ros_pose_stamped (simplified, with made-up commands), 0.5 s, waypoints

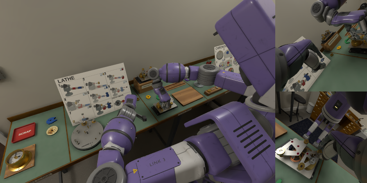R 443 74 77, 0 -1 -100, -99 -12 0, 12, tips 15 32 125, 24 60 126, 6 60 126, -10 40 66. L 494 264 121, 41 -18 -89, -76 47 -44, 11, tips 15 -28 124, 16 -66 125, 7 -44 74, -10 -40 66. Base. Camera 1 477 713, 67 -33 -67, -44 -90 0
right_pose: {position: {x: 0.4431, y: 0.0744, z: 0.0771}, orientation: {x: 0.748, y: -0.664, z: 0.000, w: 0.003}}
right_gripper: {position: 0.0125}
right_thumb: {thumb_x: 0.0149, thumb_y: 0.0322, thumb_z: 0.1249}
right_index: {index_x: 0.0244, index_y: 0.0598, index_z: 0.1259}
right_middle: {middle_x: 0.0063, middle_y: 0.0595, middle_z: 0.1259}
right_ring: {ring_x: -0.0098, ring_y: 0.0403, ring_z: 0.0660}
left_pose: {position: {x: 0.4944, y: 0.2636, z: 0.1210}, orientation: {x: -0.478, y: 0.848, z: -0.185, w: 0.137}}
left_gripper: {position: 0.0114}
left_thumb: {thumb_x: 0.0150, thumb_y: -0.0284, thumb_z: 0.1237}
left_index: {index_x: 0.0155, index_y: -0.0655, index_z: 0.1254}
left_middle: {middle_x: 0.0066, middle_y: -0.0441, middle_z: 0.0738}
left_ring: {ring_x: -0.0098, ring_y: -0.0403, ring_z: 0.0657}
base: {forward: 0.0000, left: 0.0000, turn_left: 0.000}

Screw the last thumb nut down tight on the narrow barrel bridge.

right_pose: {position: {x: 0.4434, y: 0.0743, z: 0.0767}, orientation: {x: 0.660, y: -0.751, z: 0.000, w: 0.001}}
right_gripper: {position: 0.0000}
right_thumb: {thumb_x: 0.0169, thumb_y: 0.0506, thumb_z: 0.1184}
right_index: {index_x: 0.0220, index_y: 0.0500, index_z: 0.1225}
right_middle: {middle_x: 0.0054, middle_y: 0.0495, middle_z: 0.1215}
right_ring: {ring_x: -0.0098, ring_y: 0.0403, ring_z: 0.0613}
left_pose: {position: {x: 0.4945, y: 0.2637, z: 0.1210}, orientation: {x: -0.478, y: 0.848, z: -0.185, w: 0.136}}
left_thumb: {thumb_x: 0.0150, thumb_y: -0.0285, thumb_z: 0.1237}
left_index: {index_x: 0.0155, index_y: -0.0657, index_z: 0.1254}
left_middle: {middle_x: 0.0066, middle_y: -0.0440, middle_z: 0.0739}
left_ring: {ring_x: -0.0098, ring_y: -0.0403, ring_z: 0.0658}
base: {forward: -0.0001, left: 0.0001, turn_left: 0.000}
